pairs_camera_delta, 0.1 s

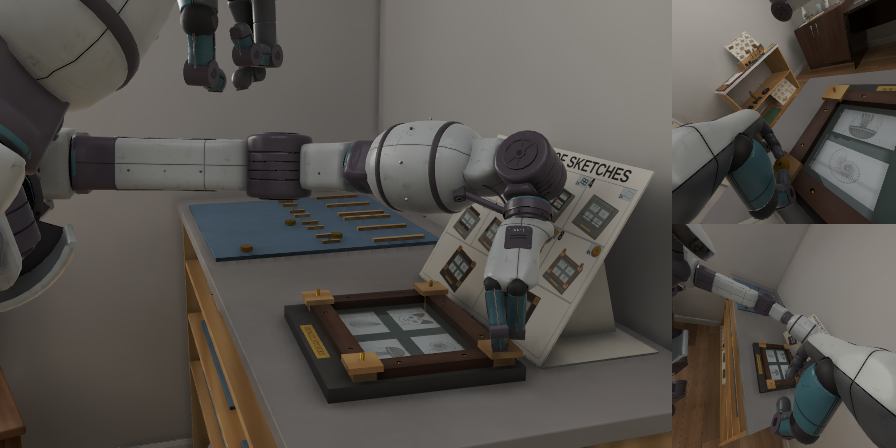R -96 -122 672, -1 97 24, 38 -22 90, 16, tips 24 32 133, 26 84 135, 8 55 93. L 220 161 960, 0 98 21, 26 -21 94, 8, tips 25 -38 132, 26 -77 134, 9 -56 78. Base. Camera 427, 0 -97 -24

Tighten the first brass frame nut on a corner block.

R: position x=+0 y=+0 z=-1 rotation rx=+0.1 ry=+0.0 rz=+0.0 grip=+1 thumb thumb_x=+0 thumb_y=+0 thumb_z=+0 middle middle_x=+0 middle_y=+0 middle_z=+0 | L: position x=-1 y=+0 z=-2 rotation rx=+0.6 ry=+14.2 rz=+3.8 grip=-8 thumb thumb_x=+0 thumb_y=-5 thumb_z=-2 index index_x=+0 index_y=+5 index_z=-2 middle middle_x=+0 middle_y=+0 middle_z=+0 | base forward=+0 left=+0 turn_left=+0.0
